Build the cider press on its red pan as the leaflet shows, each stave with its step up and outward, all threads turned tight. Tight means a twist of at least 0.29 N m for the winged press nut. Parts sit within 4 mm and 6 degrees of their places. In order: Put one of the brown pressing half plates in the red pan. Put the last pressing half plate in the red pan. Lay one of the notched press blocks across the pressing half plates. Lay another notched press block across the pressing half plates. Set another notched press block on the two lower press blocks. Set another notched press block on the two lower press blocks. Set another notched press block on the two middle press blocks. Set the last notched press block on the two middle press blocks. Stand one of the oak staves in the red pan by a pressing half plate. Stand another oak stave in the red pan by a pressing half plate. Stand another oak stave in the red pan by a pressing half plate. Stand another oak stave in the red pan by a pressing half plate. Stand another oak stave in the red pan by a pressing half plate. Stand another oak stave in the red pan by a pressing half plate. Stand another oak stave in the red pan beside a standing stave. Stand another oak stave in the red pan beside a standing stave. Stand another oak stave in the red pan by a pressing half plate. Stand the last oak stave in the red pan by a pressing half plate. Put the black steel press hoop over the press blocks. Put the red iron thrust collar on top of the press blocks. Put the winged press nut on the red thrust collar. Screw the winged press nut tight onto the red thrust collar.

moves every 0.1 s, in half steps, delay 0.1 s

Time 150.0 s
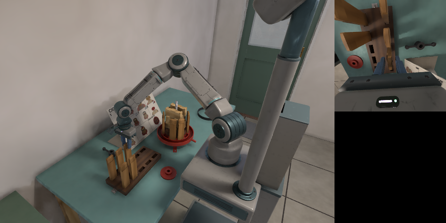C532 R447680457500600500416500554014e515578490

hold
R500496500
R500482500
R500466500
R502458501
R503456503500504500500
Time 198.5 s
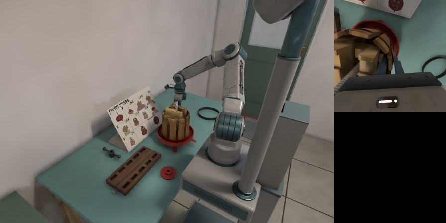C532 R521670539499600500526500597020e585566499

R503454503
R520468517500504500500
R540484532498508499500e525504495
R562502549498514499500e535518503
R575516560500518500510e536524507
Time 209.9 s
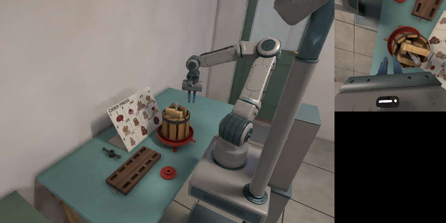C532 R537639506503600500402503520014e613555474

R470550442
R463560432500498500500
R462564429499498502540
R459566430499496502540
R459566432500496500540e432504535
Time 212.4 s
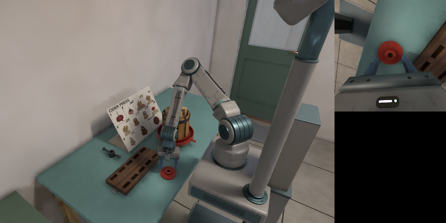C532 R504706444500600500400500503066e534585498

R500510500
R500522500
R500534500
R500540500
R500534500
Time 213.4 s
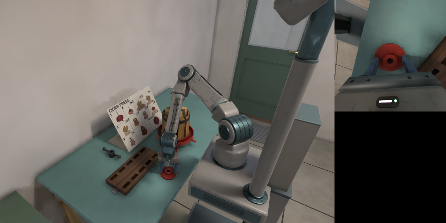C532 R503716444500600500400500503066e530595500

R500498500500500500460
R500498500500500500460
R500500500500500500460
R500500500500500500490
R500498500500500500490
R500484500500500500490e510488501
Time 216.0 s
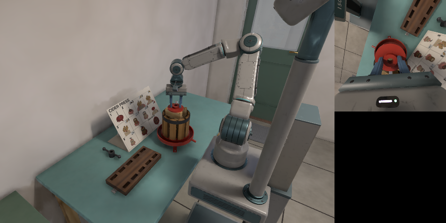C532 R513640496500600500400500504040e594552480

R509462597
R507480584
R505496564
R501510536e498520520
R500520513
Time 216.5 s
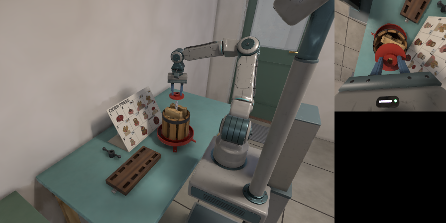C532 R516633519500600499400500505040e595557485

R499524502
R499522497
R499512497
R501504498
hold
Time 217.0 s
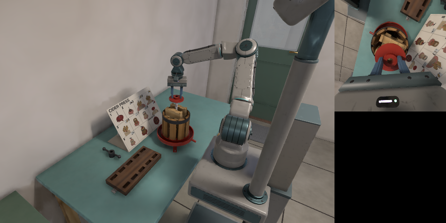C532 R516638520500600500400500505040e595560488

hold
hold
R500496500
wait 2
R501506498
R501514496502500501500
R501518496
R501518496
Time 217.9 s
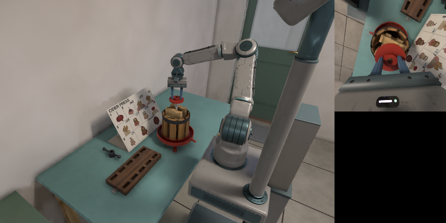C532 R516640520500600500400500505040e595560488

R501520498
R500520500
R500512500
hold
hold
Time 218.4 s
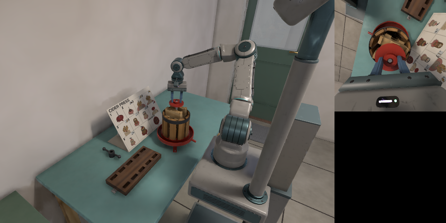C532 R516646520500600500400500505040e595561489

hold
R501506498
R501516498
R500522500
R500524500
R500520500
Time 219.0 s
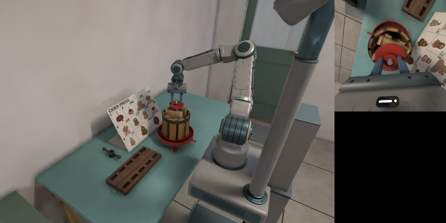C532 R516649520500600500400500505040e594562490

R500518500500500500512
R501510498e504510508
Re505506504
hold
R500498500
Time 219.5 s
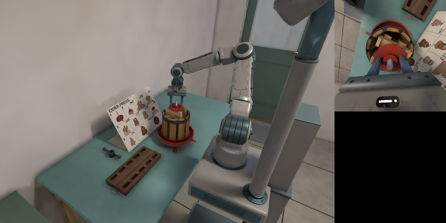C532 R516653519500600500400500505052e594565492

R500482500
R500462500
R498444499
R493436496500504500500
R470450482500514500500
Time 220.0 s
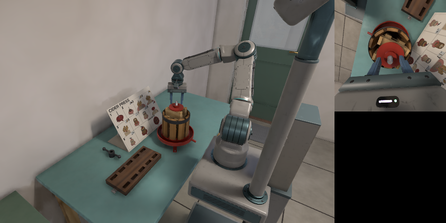C532 R516648519500600500400500505052e594562490

R445470468500524500500
R422496454500536500500e437484499
R413514445500546500512e424488503
R412528441500550500500
R414536441500550500500
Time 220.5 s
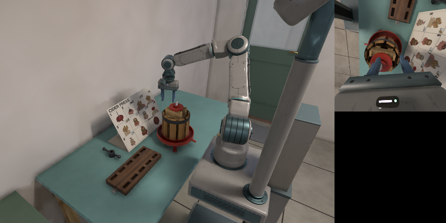C532 R500640510500600500405500531064e581556487

R415544444500552500500
R416546446500552500500
R418550447499552502500e412516499
R420552449499554502500e412522499
R421556452500554500500e409526496
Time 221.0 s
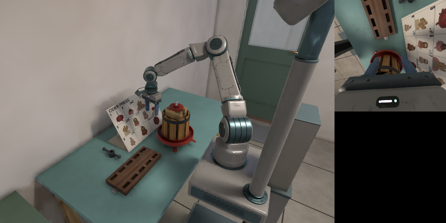C532 R477652495500600500430500572064e557557487

R419558451502554501500e407530489
R418560453502554501500
R420560456500554500500
R420562460500554500500
R419564464501554503500
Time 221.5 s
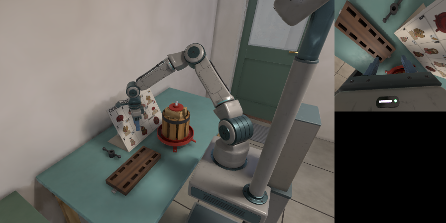C532 R458666483501600500469500595064e531566484

R418564468501554503500
R419566472500556500500
R416568480500554500500e422574475
R415568490501552503500
R419564504501546503500
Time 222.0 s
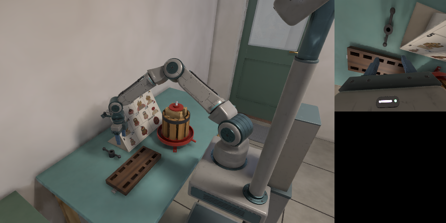C532 R433686474501600500524500597064e508582477

R428556515502538501500
R448544523500526500500
R469532524499514502500
R486528517
R496530507
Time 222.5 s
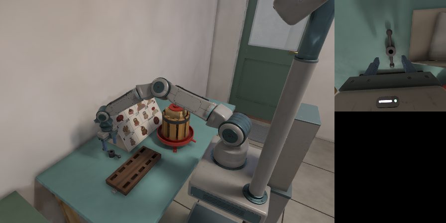C532 R417699477501600500552500585064e495602471

R499520502
R502508501
hold
R500500500
hold
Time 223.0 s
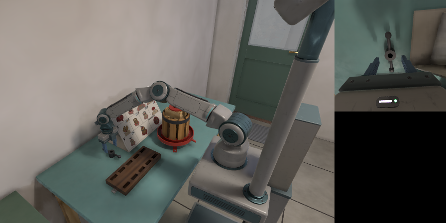C532 R416704478500600500553500585064e494605471

hold
R500512500
R499528502
R497544501
R498550499
R500544500
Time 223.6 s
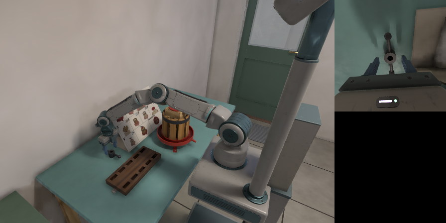C532 R416709479500600500553500585064e493609470

R501530503
R499514502
R500506500
hold
R500500500500500500460
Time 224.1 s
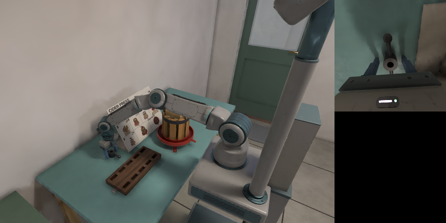C532 R416716479500600500553500585064e492615469

R500500500500500500460
R500500500500500500460
R500500500500500500462
R500496500
R500482500
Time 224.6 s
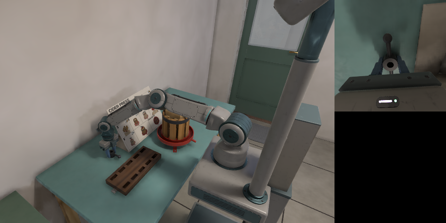C532 R416716479500600500553500585038e492615469

R501466498e506476506
R501458490e509468505
R505456478e504460499
R515440467500498500500e514436502
R533424462500494500500
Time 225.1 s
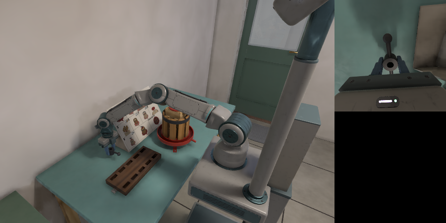C532 R417708475500600500553500585038e493608470

R553414477500492500500
R568412497500492500500
R577416514498490499500
R580420525499490497500
R581426534499490497500e577428529
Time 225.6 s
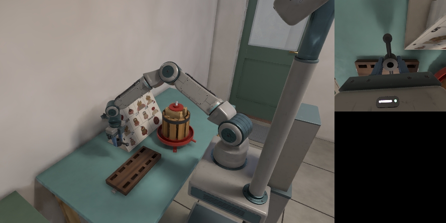C532 R433686473499600500545500589038e505582474

R582430541498490499500
R584432546500488500500
R585434548500488500500
R585438550499490497500
R584440552499490497500
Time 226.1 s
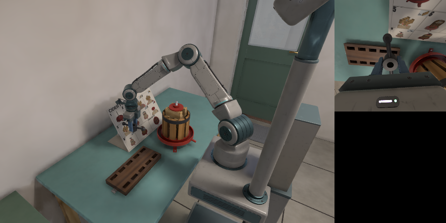C532 R455668484499600500536500593038e527564479

R584440554500488500500e584458506
R584442554500488500500
R586444554498488499500
R586444554498488499500
R586446554500488500500
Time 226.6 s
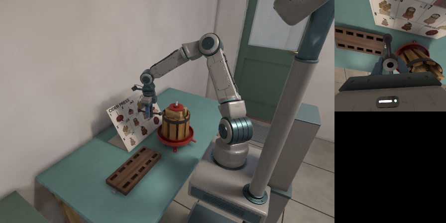C532 R475654497500600500527500596038e549552479

R586446554501488498500e574474486
R586448554501488498500
R586450554500486500500
R587450551500486500500
R586452546500486500500
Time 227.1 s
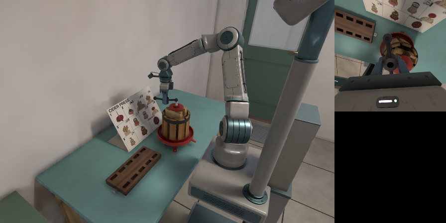C532 R498641511500600500515500599038e569545475

R573464536500488500500
R557478526500490500500e537496491
R529498514
R511516504
R503526499
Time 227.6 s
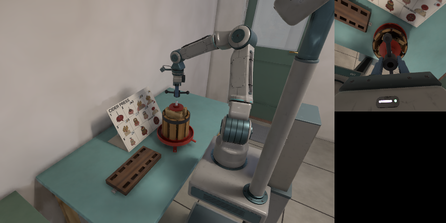C532 R516634520499600500505500600038e580542470

R501524498
R500514500
hold
hold
R500498500
hold
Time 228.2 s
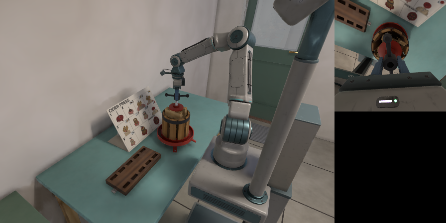C532 R516639520500600500506500600038e580543472

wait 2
R499506497
R499516497501498498500
R499520497
R501516498500500500500
R503512499
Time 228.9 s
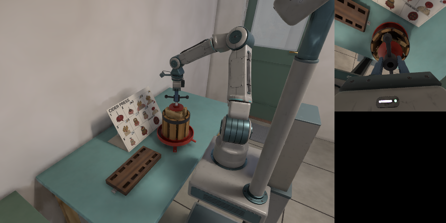C532 R515642520500600500505500600038e579544474

R502510501500504500500
R500506500500516500500
R500504500500534500500
R500504500500558500500e484492491
R500504500500580500500
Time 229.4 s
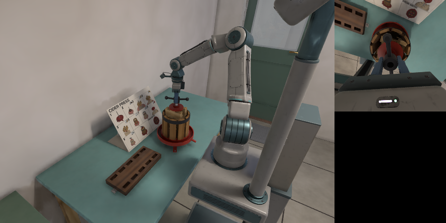C532 R516644520500600500517500598038e578544473

R502504501500592500500
R502504501501596498500
R500504500501594498500e477492486
R500504500501586498500
R500504500501566498500
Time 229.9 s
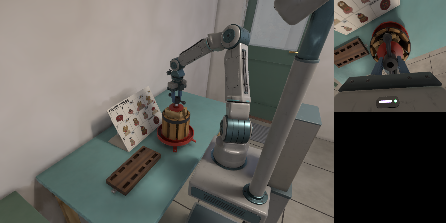C532 R516644520500600500579500562038e572541469

R500504500501544498500
R501504498501522498500
R501504498501508498500
hold
hold
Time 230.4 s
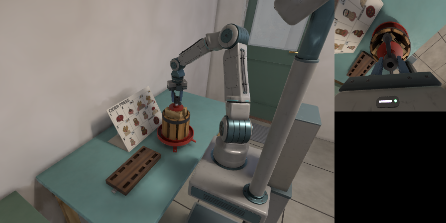C532 R516644520500600500597500523038e569540467

R499506497501500498512
hold
hold
hold
R502490501
